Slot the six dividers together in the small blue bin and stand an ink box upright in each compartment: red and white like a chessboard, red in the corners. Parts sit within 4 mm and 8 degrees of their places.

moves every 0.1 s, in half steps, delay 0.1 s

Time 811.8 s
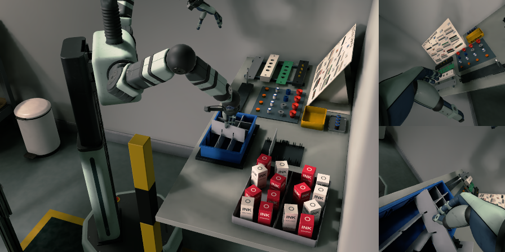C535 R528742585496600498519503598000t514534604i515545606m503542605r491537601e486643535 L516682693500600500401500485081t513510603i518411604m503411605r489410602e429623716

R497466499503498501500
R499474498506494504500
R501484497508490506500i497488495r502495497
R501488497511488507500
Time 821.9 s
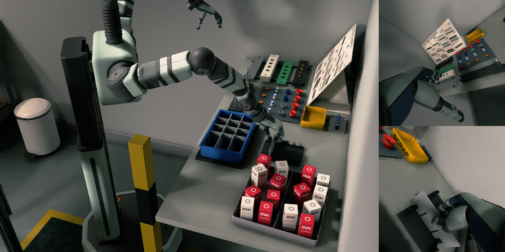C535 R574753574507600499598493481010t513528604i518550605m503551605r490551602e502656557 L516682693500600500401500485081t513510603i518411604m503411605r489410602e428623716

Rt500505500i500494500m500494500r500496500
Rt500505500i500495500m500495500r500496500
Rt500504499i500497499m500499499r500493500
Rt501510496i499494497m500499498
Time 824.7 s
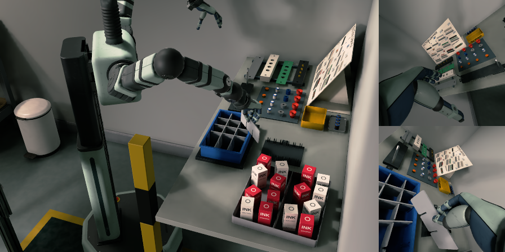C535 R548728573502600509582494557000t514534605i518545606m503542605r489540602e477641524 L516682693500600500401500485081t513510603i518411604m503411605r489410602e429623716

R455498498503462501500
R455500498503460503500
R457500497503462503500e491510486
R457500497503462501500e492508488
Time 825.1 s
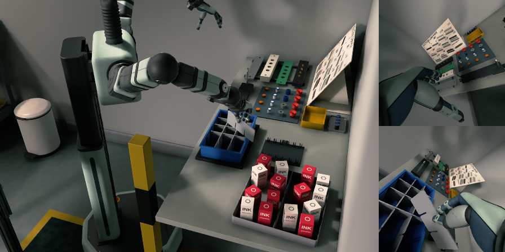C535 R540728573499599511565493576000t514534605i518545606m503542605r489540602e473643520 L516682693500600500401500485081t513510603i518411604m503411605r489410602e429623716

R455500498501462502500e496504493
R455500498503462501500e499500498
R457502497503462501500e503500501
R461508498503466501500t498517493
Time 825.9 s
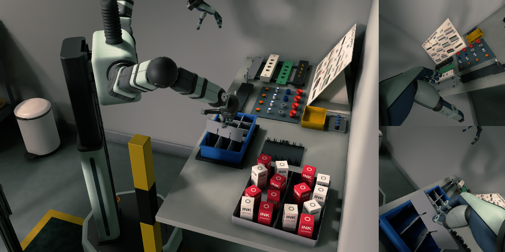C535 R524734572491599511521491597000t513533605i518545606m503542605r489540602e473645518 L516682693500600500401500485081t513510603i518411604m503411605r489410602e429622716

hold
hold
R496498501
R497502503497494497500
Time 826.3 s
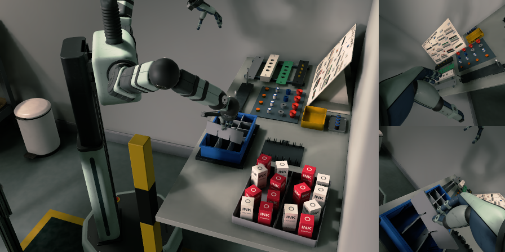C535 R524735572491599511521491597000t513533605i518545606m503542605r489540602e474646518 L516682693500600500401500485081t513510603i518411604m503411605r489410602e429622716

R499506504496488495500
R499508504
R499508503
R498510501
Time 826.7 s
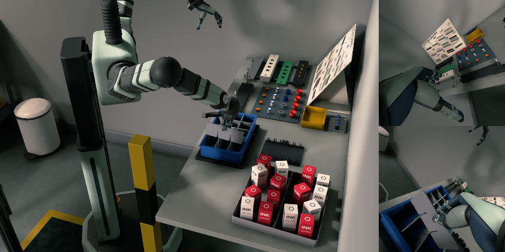C535 R524736572492599509516492598000t513533605i518545606m503542605r489540602e476646520 L516682693500600500401500485081t513510603i518411604m503411605r489410602e429622716

R497510499
R497510499
R500508500499500498500
R500508500499500496500
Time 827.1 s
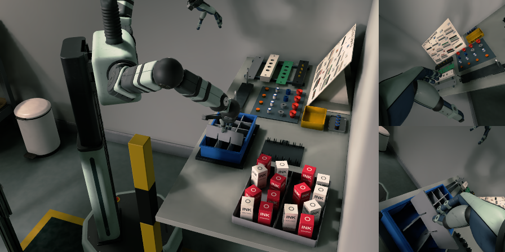C535 R524739572492599509516492598000t513533605i518545606m503542605r489540602e477647520 L516682693500600500401500485081t513510603i518411604m503411605r489410602e429622716

R500506500498500492500
R496506501495500491500t497517493r501499500
R494506502494500489500
R492508502497500490500
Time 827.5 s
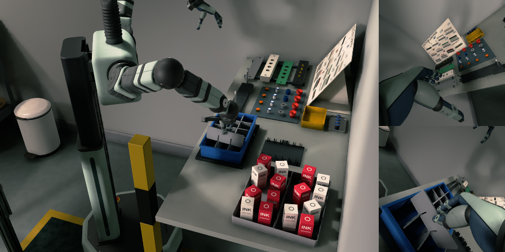C535 R524740572496600508515493599000t513533605i518545606m503542605r489540602e477647520 L516682693500600500401500485081t513510603i518411604m503411605r489410602e429622716

R492508502498500492500
hold
hold
hold
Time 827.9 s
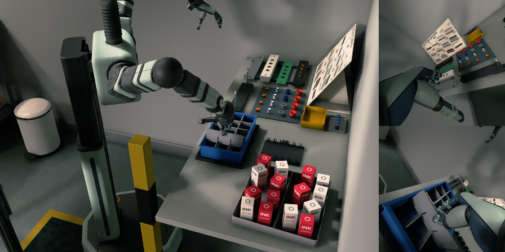C535 R523742572502600505515495599000t513533605i518545606m503542605r490540603e477646520 L516682693500600500401500485081t513510603i518411604m503411605r489410602e429622716

R496518501499500496500
R494538502496502495500
R496546501
R499542503
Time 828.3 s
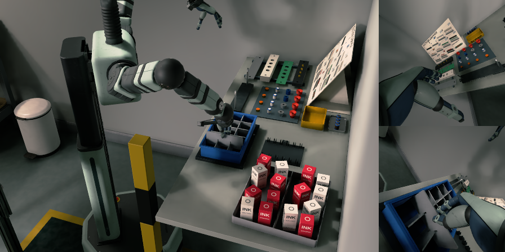C535 R523746572504600504516496599000t513533605i518545606m503542605r490540603e478648521 L516682693500600500401500485081t513510603i518411604m503411605r489410602e429622716

R498534501
R496522501
R496508501
hold
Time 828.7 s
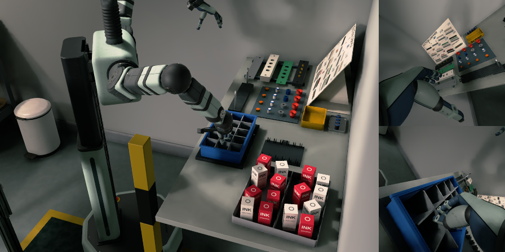C535 R523754572504600503516496599000t513533605i518545606m503542605r490540603e482652521 L516682693499600500401500485081t513510603i518411604m503411605r489410602e429622716

hold
R498500501
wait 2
Rt499509497i499494498m500497499
Rt501500500i500499500m500499500r500499500
Rt500499500i500501500m500501500r500501500
hold
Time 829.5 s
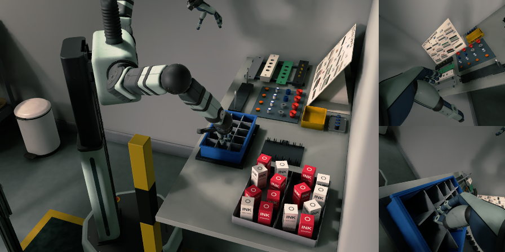C535 R523754573504600503516496599000t513533605i518545606m503542605r490540603e482652521 L516682693500600500401500485081t513510603i518411604m503411605r489410602e429622716

Rt499500500i500501500m500502500r500502500
Rt499500500i500502500m500502500r500502500
Rt499496499i500506499m500505500r500506500
Rt499495499m500506500r500509500
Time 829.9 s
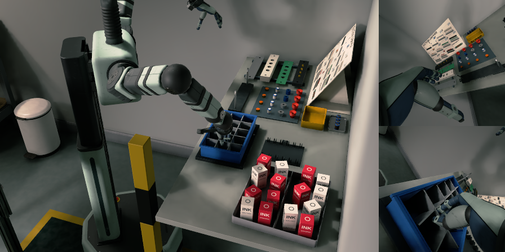C535 R523754572504600503516496599002t513531605i518547606m503544605r490542603e482652521 L516682693499600500401500485081t513510603i518411604m503411605r489410602e429622716

Rt500496499i500504499
Rt500499500i500501500
hold
hold
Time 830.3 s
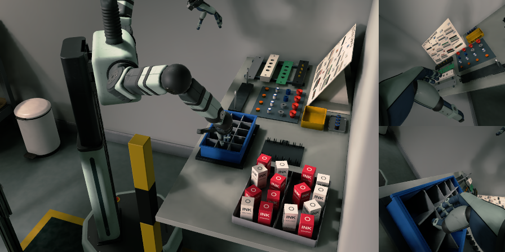C535 R523754572504600503516496599011t512527604i518552605m503550605r490550603e482652521 L516682693500600500401500485081t513510603i518411604m503411605r489410602e429622716

hold
hold
R498488501
R498470501
R498452501
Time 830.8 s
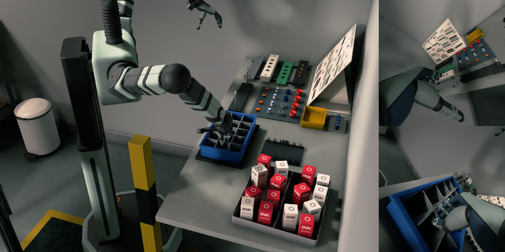C535 R523753573504600503516496599011t513528605i518551605m503550605r490551603e482652521 L516682693499600500401500485081t513510603i518411604m503411605r489410602e429622716

R497438499
R496440499e468470493
R496452501
R498470501
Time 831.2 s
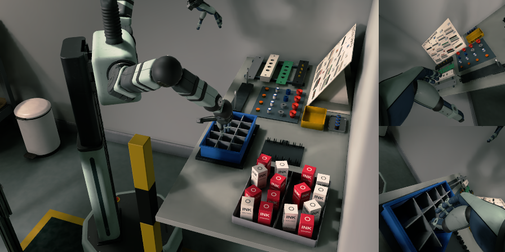C535 R523741573504600503516496599010t513528605i518551605m503550605r490551603e476645520 L516682693500600500401500485081t513510603i518411604m503411605r489410602e429622716

R500486500
hold
hold
hold
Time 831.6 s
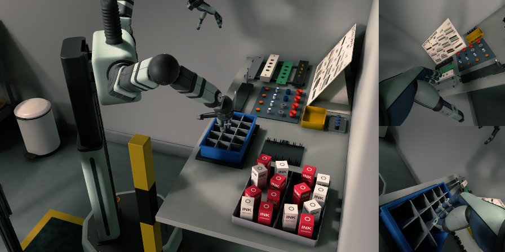C535 R523738573504600503516496599010t513528605i518551605m503550605r490551603e474643520 L516682693499600500401499485081t513510603i518411604m503411605r489410602e429623716

R496498499 B503499497
B512495487
B524489473
R508504498500500500500 B535484461
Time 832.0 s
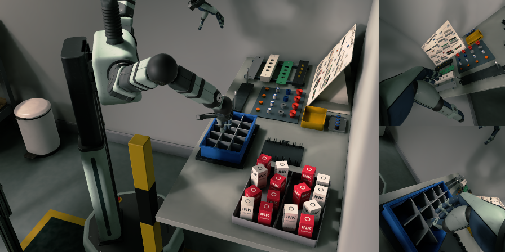C535 R524737569505600503518496598010t513528605i518551605m503550605r490551603e474643519 L519682690500600500401500487081t513510603i518411604m503411605r489410602e432623715

B543481453
B546479448
B545479449
B540482455
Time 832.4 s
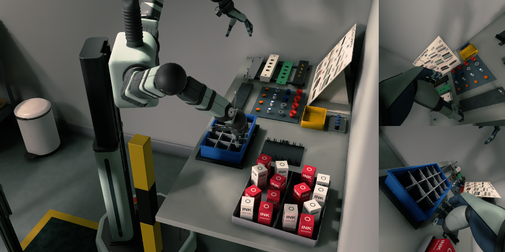C535 R537739547505600502532496595010t513528605i518551605m503550605r490551603e479643505 L551683666499600500400499502081t513510603i518411604m503411605r489410602e463622705

B532486464
B520491477
B508496491
hold
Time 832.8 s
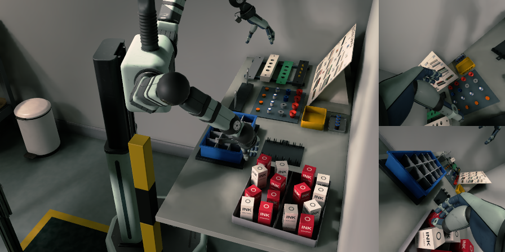C535 R542739531505600502541496591010t513528605i518551605m503550605r490551603e480643494 L566682649499600501401499511081t513510603i518411604m503411605r489410602e486622695

hold
hold
hold
hold
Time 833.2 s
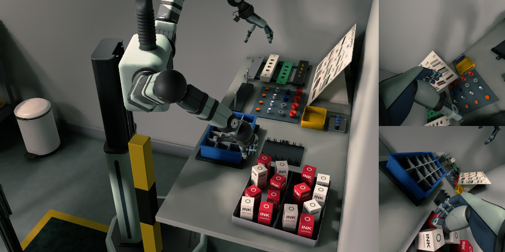C535 R541738532505600502541496591010t513528605i518551605m503550605r490551603e480643494 L565682650500600500401500511081t513510603i518411604m503411605r489410602e487623695

hold
hold
hold
hold
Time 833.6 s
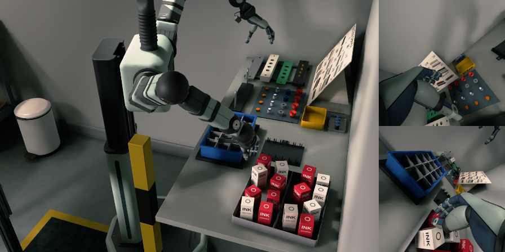C535 R541738532505600502541496591010t513528605i518551605m503550605r490551603e480643494 L565682650500600500401500511081t513510603i518411604m503411605r489410602e487622695

hold
Rt500495501i499506502m501497497r500499499
Rt500483502i498519502m501488486r501490492
Rt500471501i497531500m502486471r502481475
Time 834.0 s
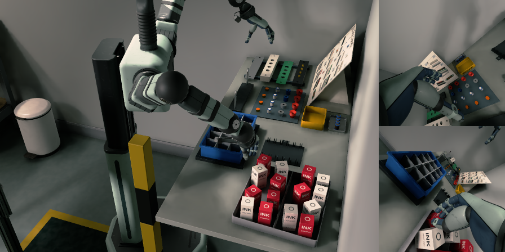C535 R541738532505600502541496591011t513527605i518552606m503550605r490550602e480643494 L565682650500600500401500511081t513510603i518411604m503411605r489410602e487623695

Rt500467498i496531497m502489466r502483461
Ri496521496m501499474r501493463
Rt500487497m500500487r500500479
Rr500501492
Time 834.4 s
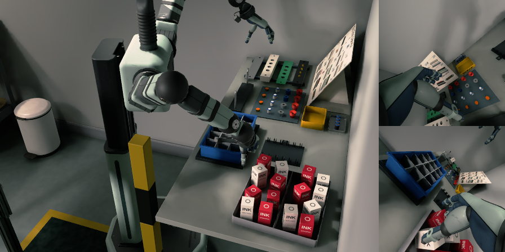C535 R541738532505600502541496591056t513493604i513587604m505536567r492532561e480643494 L565682650500600500401500511081t513510603i518411604m503411605r489410602e487622695

Rm500500496r500501497
Rr500501497
Rt500499500
R499498498500502500500t500501501i500493502
R506498487500508500500t500504501i500489502
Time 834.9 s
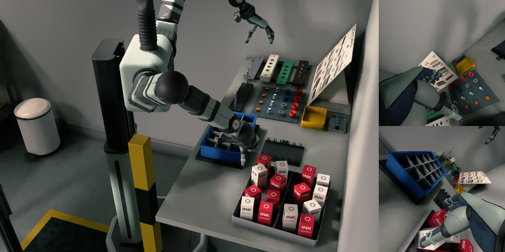C535 R541738532505600502541496591061t512490603i513589604m505537563r492533555e480643494 L565682650500600500401500511081t513510603i518411604m503411605r489410602e487623695

R514498472500518500500t500508501i500487501
R524498457500528500500t500510501i500488500
R532496443501534502500t500511500i500491500
R535496440501538502500t500511500i500496500
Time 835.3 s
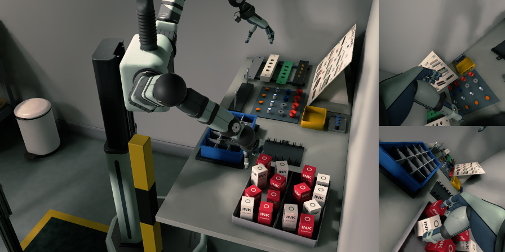C535 R545738526505600501552496586046t513497605i513575605m505537562r492533555e479644492 L565682650500600500401500511081t513510603i518411604m503411605r489410602e487623695

R535496440500540500500t500501500i500498500
R535496438500538500500t500506500i500491499m500500499r500500499
R535496438500538500500t500501500i500499500m500499500r500501500
R535498440501538502500t500503500
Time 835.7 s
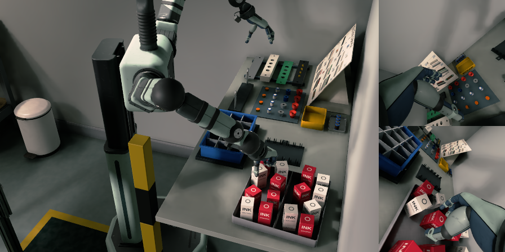C535 R553737511504600501576496565034t513506605i513567605m505537562r492533555e478647491 L565682650500600500401500511081t513510603i518411604m503411605r489410602e487623695

R535496440501540502500t500499500i500502500r500500501
R535496440500540500500t500503500i500501500
R535496440500538500500m500501500
R535496438500538500500
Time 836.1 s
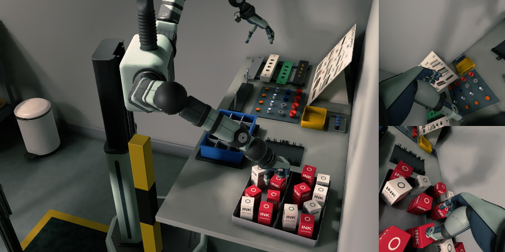C535 R561737497503600500592497540032t513507605i513568605m505536562r492534556e479649490 L565682650500600500401500511081t513510603i518411604m503411605r489410602e487623695

R535496440501540502500
R535496440501540502500
R537496440498538501500
R535498440498538501500
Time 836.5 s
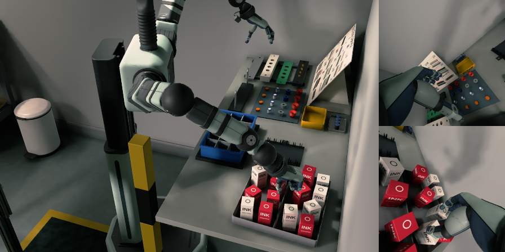C535 R569737483501600501599499511031t513509605i513569605m505537562r492534556e484651491 L565682650500600500401500511081t513510603i518411604m503411605r489410602e487623695

R535498440500538500500
R534498443500538500500
R531502446501536502500
R523512461500526500500
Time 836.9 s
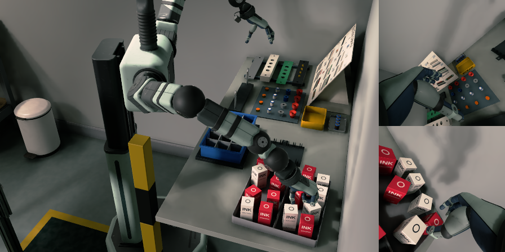C535 R577737470501600500599499483031t513509605i513569605m505537562r492534556e491655493 L565682650500600500401500511081t513510603i518411604m503411605r489410602e487623695

R514522477500516500500
R503516491
hold
hold
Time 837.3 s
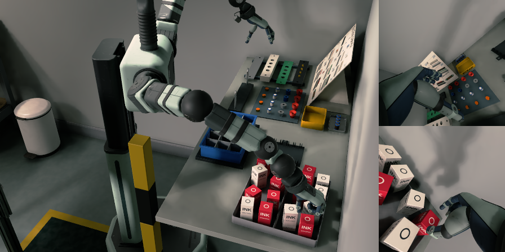C535 R580741465500600501596500473031t513510605i513569605m505537562r492534556e497659495 L565682650500600500401500511081t513510603i518411604m503411605r489410602e487623695

hold
hold
R495514497
R491530492
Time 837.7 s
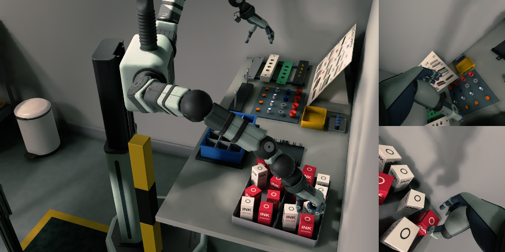C535 R580741465500600500596500473031t513510605i513569605m505537562r492534556e497659495 L565682650500600500401500511081t513510603i518411604m503411605r489410602e487623695

R492536494
R496532499
R497518503
hold
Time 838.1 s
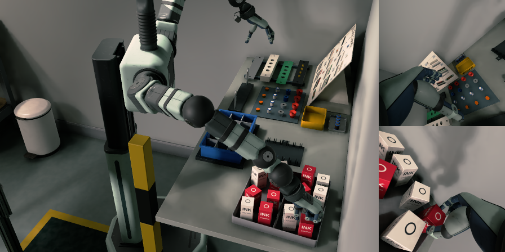C535 R579748464500600500596500473031t513510605i513569605m505537562r492534556e498663494 L565682650500600500401500511081t513510603i518411604m503411605r489410602e487623695

R497498503
hold
R498498501t500501500i500498500
Rt500504500i500495500
Rt500505500
Ri500495500
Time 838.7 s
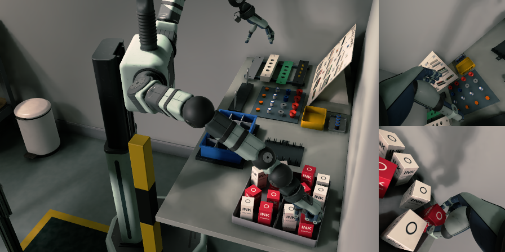C535 R579748464500600500596500473029t513510605i513567605m505537562r492534556e498664494 L565682650500600500401500511081t513510603i518411604m503411605r489410602e487623695

Rt500504500i500496500
Rt500501500i500499500
Rt501515497i502485497m500500499r500500498
Rt503531491i504470490m500500497
Rt504539484i506462483r500500497
Rt503535487i504466486m500500497
Rt503532489i504468488m500500497r500500498
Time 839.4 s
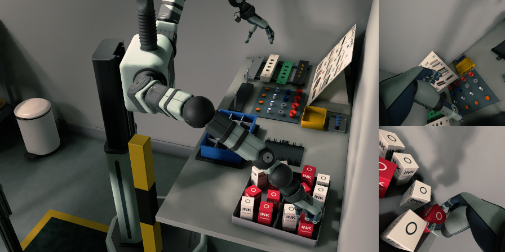C535 R579748464500600500596500473021t513516604i513562605m505537561r492534554e498664494 L565682650500600500401500511081t513510603i518411604m503411605r489410602e487623695

Rt502527492i503473491r500500498
Rt502521495i501478494m500500497r500500498
Rt502516496i501484496r500500498
R497494503t501511498i502488498m500500498r500500498
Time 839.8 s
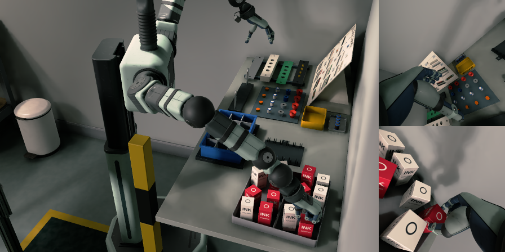C535 R579748464500600500596500473021t513516605i512562605m505537557r492534551e498664494 L565682650500600500401500511081t513510603i518411604m503411605r489410602e487623695

R497474503t500509499i501490499m500500498r500500498
R498450501t500507499i500492499m500500498r500501498e489480499
R499422503t500509499i501491499
R495404504m500501499
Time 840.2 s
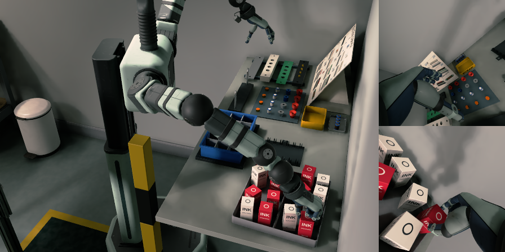C535 R579744464500600500596500473023t513515605i512563606m505537554r492534549e496661494 L566682650500600500401499511081t513510603i518411604m503411605r489410602e487623695

R494394508498498501500r500501499
R492400521498496501500
R481430552500488500500t501509499
R469464581500478500500t501508499i501492499
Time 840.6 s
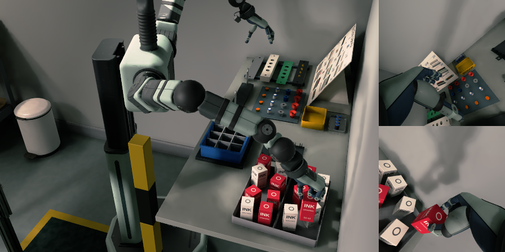C535 R578723466500600500597500475023t513515605i512563606m505538553r492535548e491650496 L565682650500600500401500511081t513510603i518411604m503411605r489410602e487623695

R464488596500472500500
R463496602500472500500
R463498602499472503500e473482500
R465498601499472503500e477486499
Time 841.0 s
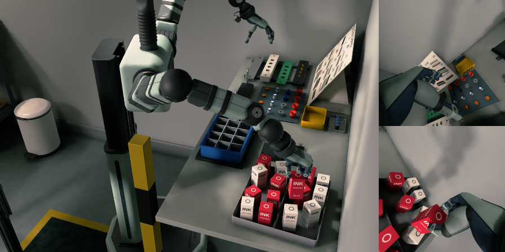C535 R572719485501600500600499493023t513514605i513563606m505538553r492535548e482642496 L565682650500600500401500511081t513510603i518411604m503411605r489410602e487623695

R465500600500472500500e482486502
R463500602502472499500
R463500602500472500500
R463498602500472500500
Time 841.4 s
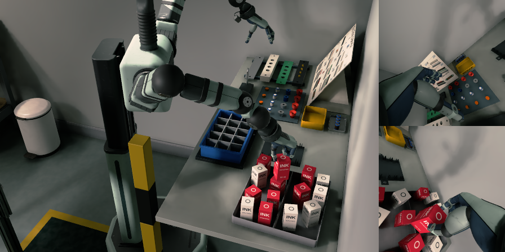C535 R565719507500600500599500514023t513514605i513563606m505538553r492535548e477639496 L565682650500600500401499511081t513510603i518411604m503411605r489410602e487622695

R463500602501472502500
R465500601500472500500
R463500602500472500500
R463500600500472500500
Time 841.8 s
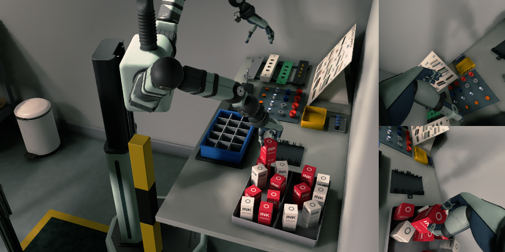C535 R558720529500600500594500534023t513514605i513563606m505538553r492535548e477635499 L565682650500600500401500511081t513510603i518411604m503411605r489410602e487622695

R463500602501472502500
R465500601501472502500e528490527
R465500601500472500500
R463500600502472499500
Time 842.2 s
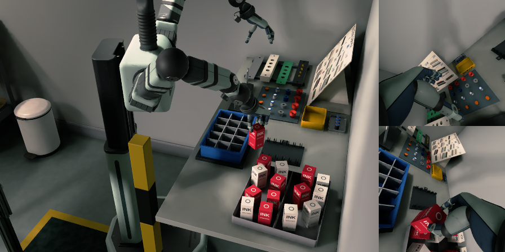C535 R552720548500600499586501550023t513514605i513563606m505538553r492535548e482631505 L565682650500600500401500511081t513510603i518411604m503411605r489410602e487623695

R463500600502472499500
R463500600500472500500
R465500601500472500500
R465502600500472500500
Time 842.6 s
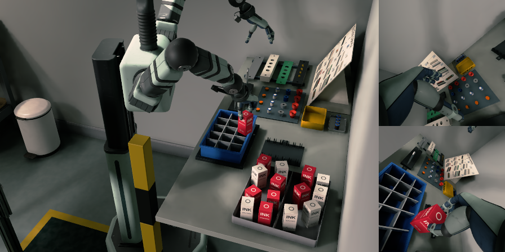C535 R544720573500600499572500569023t513514605i513563606m505538553r492535548e488628515 L565682650500600500401500511081t513510603i518411604m503411605r489410602e487623695

R465500600500472500500
R463500600503472501500
R464500598503472501500
R464502596500474500500
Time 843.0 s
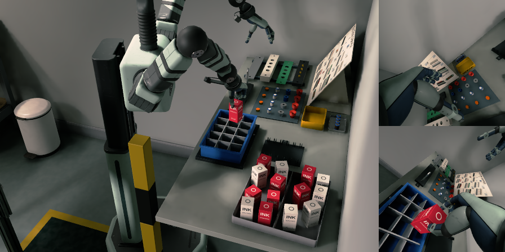C535 R538720592500600499558501581023t513514605i513563606m505538553r492535548e496625529 L565682650500600500401500511081t513510603i518411604m503411605r489410602e487623695

R465508595500474500500
R468520584502476499500
R480536550502486499500
R491546518
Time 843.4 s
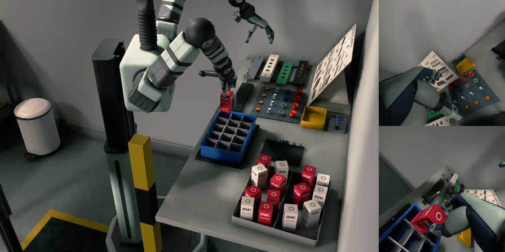C535 R531722613500600499541501591023t513515605i513563606m505538553r492535548e502626544 L565682650500600500401500511081t513510603i518411604m503411605r489410602e487623695

R497538499
R499522496e521520500
R497508497
hold
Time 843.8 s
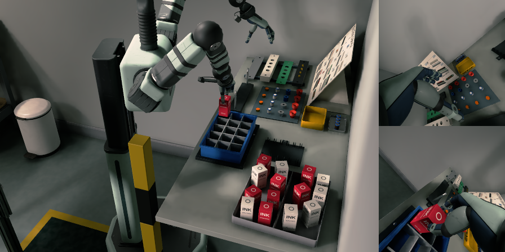C535 R530731618500600500537500593023t513514605i513563606m505538553r492535548e508631548 L566682650499600500401499511081t513510603i518411604m503411605r489410602e487622694

R497498499500498500500
hold
hold
hold
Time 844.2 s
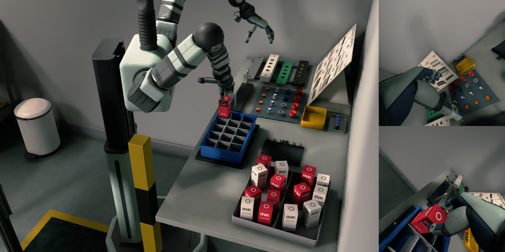C535 R529731618500600500537500593023t513514605i513563606m505538553r492535548e508632548 L565682650500600500401500511081t513510603i518411604m503411605r489410602e487623695

hold
R497498497
hold
R497498497
hold
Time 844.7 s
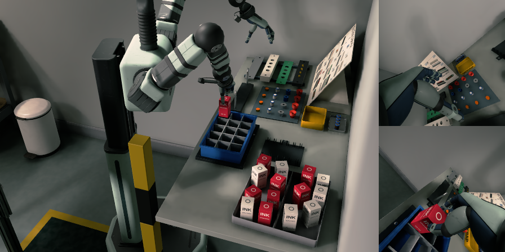C535 R530731617500600500537500593023t513514605i513563606m505538553r492535548e508632547 L565682650500600500401500511081t513510603i518411604m503411605r489410602e487623695

hold
hold
R502502499
R504504501503500501500
R503508501t499508498i501492498m500499501r500500501
